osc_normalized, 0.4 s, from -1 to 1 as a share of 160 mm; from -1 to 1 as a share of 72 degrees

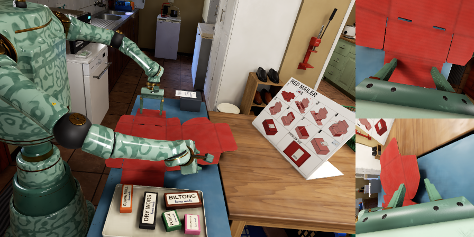R 678 -164 44, 48 62 -62, 15 -75 -65, 50. L 477 226 17, 0 -25 -97, -100 1 0, 88. Base. Camera 522 -878 628, 8 86 -50, 99 -2 12

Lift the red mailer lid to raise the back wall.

[0.037, 0.097, -0.046, 0.000, 0.000, 0.000, 0.10, 0.000, 0.000, 0.000, 0.000, 0.000, 0.000, -0.62, 0.000, 0.000, 0.000]
